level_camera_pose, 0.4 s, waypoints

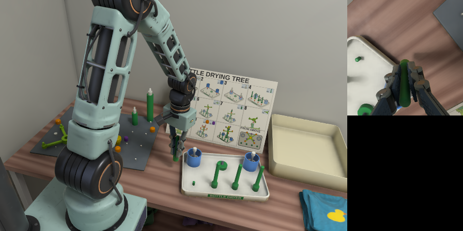R 45 649 720, 0 100 0, -80 0 60, 11. Base. Camera 747, 3 57 82, 100 -5 0
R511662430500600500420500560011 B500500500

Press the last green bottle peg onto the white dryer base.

R526662415500600499432501573000
